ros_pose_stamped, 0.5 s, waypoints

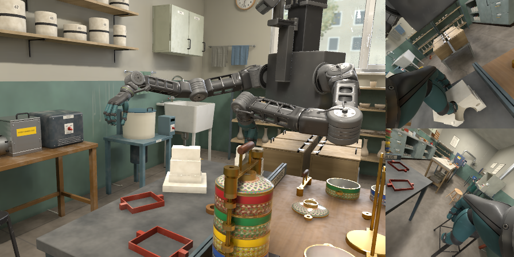R 776 -276 210, 10 9 -99, 85 51 13, 38, tips 15 20 124, 21 73 126, 4 73 125, -13 74 122. L 312 55 124, 0 0 -100, 80 60 0, 31, tips 15 -23 124, 21 -70 125, 4 -69 125, -12 -68 122. Base. Camera 1131 1016 424, -48 -86 -18, -87 48 3
right_pose: {position: {x: 0.7758, y: -0.2755, z: 0.2102}, orientation: {x: 0.491, y: 0.868, z: 0.065, w: 0.021}}
right_gripper: {position: 0.0383}
right_thumb: {thumb_x: 0.0149, thumb_y: 0.0199, thumb_z: 0.1243}
right_index: {index_x: 0.0206, index_y: 0.0730, index_z: 0.1256}
right_middle: {middle_x: 0.0041, middle_y: 0.0733, middle_z: 0.1250}
right_ring: {ring_x: -0.0127, ring_y: 0.0739, ring_z: 0.1217}
left_pose: {position: {x: 0.3118, y: 0.0550, z: 0.1241}, orientation: {x: 0.447, y: 0.894, z: -0.002, w: 0.002}}
left_gripper: {position: 0.0310}
left_thumb: {thumb_x: 0.0154, thumb_y: -0.0235, thumb_z: 0.1244}
left_index: {index_x: 0.0209, index_y: -0.0700, index_z: 0.1252}
left_middle: {middle_x: 0.0041, middle_y: -0.0689, middle_z: 0.1255}
left_ring: {ring_x: -0.0124, ring_y: -0.0684, ring_z: 0.1217}
base: {forward: 0.0000, left: 0.0000, turn_left: 0.000}

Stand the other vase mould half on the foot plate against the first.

right_pose: {position: {x: 0.7760, y: -0.2753, z: 0.2103}, orientation: {x: 0.491, y: 0.868, z: 0.065, w: 0.021}}
right_thumb: {thumb_x: 0.0149, thumb_y: 0.0198, thumb_z: 0.1243}
right_middle: {middle_x: 0.0042, middle_y: 0.0740, middle_z: 0.1250}
right_ring: {ring_x: -0.0127, ring_y: 0.0742, ring_z: 0.1217}
left_pose: {position: {x: 0.3123, y: 0.0552, z: 0.1245}, orientation: {x: 0.447, y: 0.895, z: -0.001, w: 0.002}}
left_gripper: {position: 0.0104}
left_thumb: {thumb_x: 0.0184, thumb_y: -0.0591, thumb_z: 0.1105}
left_index: {index_x: 0.0200, index_y: -0.0489, index_z: 0.1183}
left_middle: {middle_x: 0.0041, middle_y: -0.0595, middle_z: 0.1213}
left_ring: {ring_x: -0.0126, ring_y: -0.0608, ring_z: 0.1201}
base: {forward: -0.0002, left: -0.0001, turn_left: 0.000}
